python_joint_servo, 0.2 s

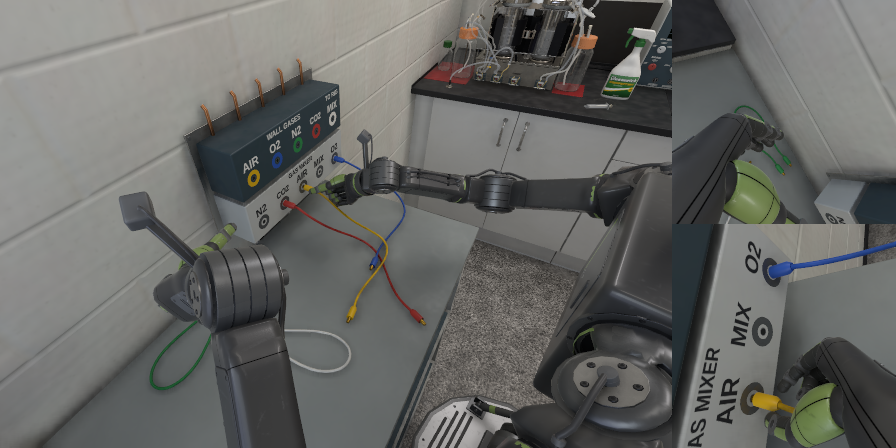R joints 59 13 -53 80 13 -73 161, 700 -42 151, 77 56 -30, 32 -75 -58, 12, tips 15 28 125, 15 67 126, 7 44 74, -10 40 66, -21 40 59. L joints 59 70 -23 111 -111 82 -49, 532 360 342, 69 -62 -37, -37 -74 56, 96, tips 15 12 123, 21 -106 124, 4 -106 125, -13 -107 122, -28 -104 102. Torso joints 418. Base. Camera 158 481 694, 51 -55 -66, -76 -65 -4
right.servo_j([1.031, 0.230, -0.928, 1.395, 0.219, -1.269, 2.802])
right.gripper.move(0.012)
right.move_thumb(0.015, 0.028, 0.125)
right.move_index(0.015, 0.067, 0.126)
right.move_middle(0.007, 0.044, 0.074)
right.move_ring(-0.010, 0.040, 0.066)
right.move_little(-0.021, 0.040, 0.059)
left.servo_j([1.025, 1.228, -0.410, 1.929, -1.939, 1.431, -0.852])
left.gripper.move(0.096)
left.move_thumb(0.015, 0.012, 0.123)
left.move_index(0.021, -0.106, 0.124)
left.move_middle(0.004, -0.106, 0.125)
left.move_ring(-0.013, -0.107, 0.122)
left.move_little(-0.028, -0.104, 0.102)
torso.move(0.418)
base.move(0.000, 0.000, 0.000)

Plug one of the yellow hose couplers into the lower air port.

right.servo_j([1.003, 0.231, -0.911, 1.414, 0.177, -1.250, 2.808])
right.move_index(0.016, 0.066, 0.126)
right.move_middle(0.006, 0.044, 0.075)
right.move_little(-0.021, 0.039, 0.060)
left.servo_j([1.028, 1.226, -0.410, 1.928, -1.939, 1.433, -0.853])
